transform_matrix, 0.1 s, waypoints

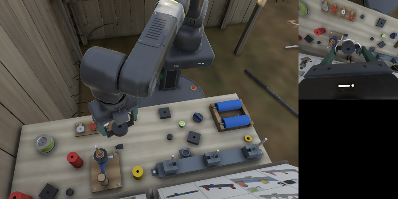R 596 -362 233, 0 0 -100, -39 92 0, 85. Camera 868 -321 750, -55 9 -83, 14 99 1
matrix: -0.921 -0.389 -0.004 0.596 -0.389 0.921 0.003 -0.362 0.003 0.004 -1.000 0.233; gripper: 0.085

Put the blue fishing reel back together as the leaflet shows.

matrix: -0.985 -0.172 -0.004 0.612 -0.172 0.985 0.005 -0.402 0.004 0.006 -1.000 0.250; gripper: 0.077
